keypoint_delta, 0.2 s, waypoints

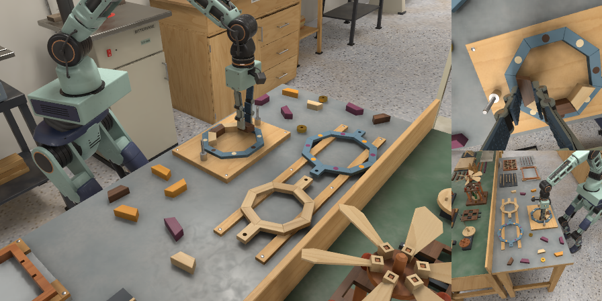R 26 596 1032, 0 100 -1, -67 -1 -74, 23. Base. Camera 662, -3 56 83, 100 5 0

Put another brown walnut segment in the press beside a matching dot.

R500509504493500491508500507
